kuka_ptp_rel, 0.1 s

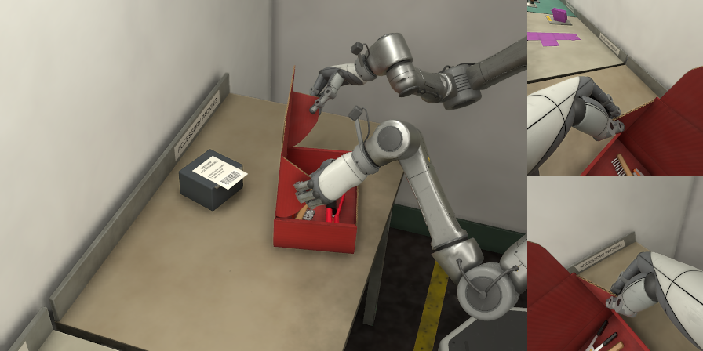R joints 32 28 -30 118 6 -95 120, 687 -177 1001, 52 51 -69, 54 -82 -20, 0, tips 17 41 134, 21 56 135, 6 56 135, -12 54 131. L joints 33 20 -31 115 0 -97 117, 689 126 1002, 51 -51 -69, -55 -81 20, 0, tips 17 -42 134, 24 -57 135, 7 -57 136, -12 -55 131. Torso joints 744. Base. Camera 654 1302 1979, 8 -77 -63, -99 -11 1

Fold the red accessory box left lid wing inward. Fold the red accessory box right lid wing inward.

R: PTP_REL {A1 -0.61, A2 -2.03, A3 -0.58, A4 -0.22, A5 -3.52, A6 -1.13, A7 3.32}
R: SET_index({index_x 0.0, index_y 2.1, index_z 0.8})
L: PTP_REL {A1 -0.64, A2 -1.94, A3 -0.60, A4 -0.33, A5 -3.40, A6 -0.99, A7 3.20}
